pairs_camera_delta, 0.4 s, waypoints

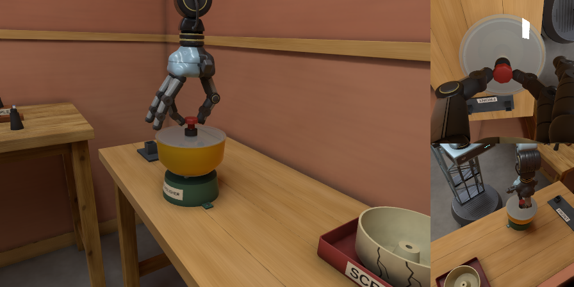R -63 -70 770, -4 94 34, -92 10 -39, 31, tips 0 -27 175, 30 96 176, 0 27 178, -30 102 174. Camera 420, 3 -94 -34

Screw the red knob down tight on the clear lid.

position x=-1 y=+1 z=+1 rotation rx=+0.7 ry=-26.2 rz=-9.5 grip=+7 thumb thumb_x=+0 thumb_y=-6 thumb_z=+0 index index_x=+0 index_y=+5 index_z=-3 middle middle_x=+0 middle_y=+4 middle_z=-1 ring ring_x=+0 ring_y=+4 ring_z=-2
